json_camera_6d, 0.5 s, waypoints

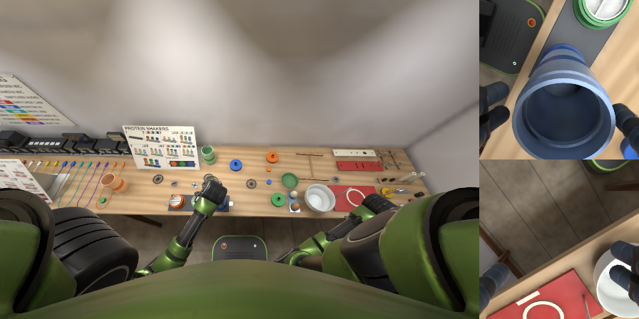R 519 302 698, 0 50 86, -88 -42 24, 88, tips 0 -53 145, 12 52 147, -12 52 147. L -118 181 811, 1 52 85, -38 -79 48, 86, tips 0 52 145, 12 -51 147, -12 -51 147. Base. Camera 968, 0 -51 -86
{"right": {"position": [0.519, 0.302, 0.698], "rotation": [-0.482, 0.756, -0.443, -0.876, -0.417, 0.242], "gripper": 0.088, "thumb": [0.000, -0.053, 0.145], "index": [0.012, 0.052, 0.147], "middle": [-0.012, 0.052, 0.147]}, "left": {"position": [-0.118, 0.181, 0.811], "rotation": [-0.926, 0.328, -0.189, -0.378, -0.789, 0.484], "gripper": 0.086, "thumb": [0.000, 0.052, 0.145], "index": [0.012, -0.051, 0.147], "middle": [-0.012, -0.051, 0.147]}, "base": [0.000, 0.000, 0.000]}

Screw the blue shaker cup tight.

{"right": {"position": [0.520, 0.301, 0.699], "rotation": [-0.482, 0.756, -0.443, -0.876, -0.417, 0.243], "gripper": 0.089, "thumb": [0.000, -0.053, 0.145], "index": [0.012, 0.053, 0.147], "middle": [-0.012, 0.052, 0.147]}, "left": {"position": [-0.117, 0.178, 0.812], "rotation": [-0.323, 0.815, -0.480, -0.946, -0.280, 0.161], "gripper": 0.066, "thumb": [0.000, 0.040, 0.146], "index": [0.012, -0.040, 0.147], "middle": [-0.012, -0.040, 0.147]}, "base": [0.000, 0.000, 0.000]}
